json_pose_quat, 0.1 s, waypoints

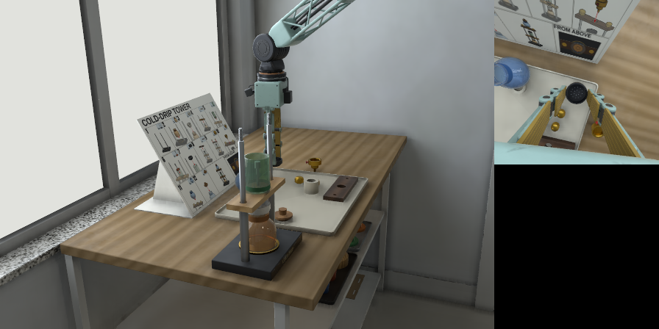R 1053 -263 83, 0 0 -100, 12 -99 0, 57. Camera 482 1164 546, 40 -86 -31, -91 -41 -3
{"arm": {"position": [1.053, -0.263, 0.083], "rotation": [0.001, 0.998, 0.062, 0.000], "gripper": 0.057}}

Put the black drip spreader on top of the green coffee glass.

{"arm": {"position": [1.053, -0.263, 0.081], "rotation": [0.001, 0.998, 0.055, -0.005], "gripper": 0.047}}
